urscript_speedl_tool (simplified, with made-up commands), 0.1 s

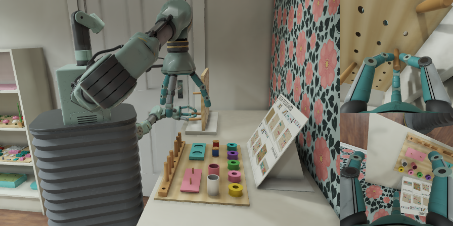R 20 179 738, 0 100 0, 37 0 93, 142, tips 0 -82 147, 71 41 147, -71 41 147. L 134 444 1587, 98 2 -19, -17 56 -81, 15, tips 0 16 146, 13 -7 146, -14 -8 146. Base. Camera 530, -1 26 96, 100 5 0

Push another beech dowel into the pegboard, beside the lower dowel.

right: speedl(in_tool([0.000, 0.000, 0.000, 0.00, 0.00, 0.00]), a=5)
right: rq_move(0)
right: set_thumb([0.000, 0.000, 0.000])
right: set_index([0.000, 0.000, 0.000])
right: set_middle([0.000, 0.000, 0.000])
left: speedl(in_tool([0.000, 0.000, 0.000, 0.00, 0.00, 0.00]), a=5)
left: rq_move(205)
left: set_thumb([0.000, 0.054, 0.000])
left: set_index([0.064, -0.037, -0.001])
left: set_middle([-0.047, -0.025, -0.001])
set_base([0.000, 0.000, 0.00])
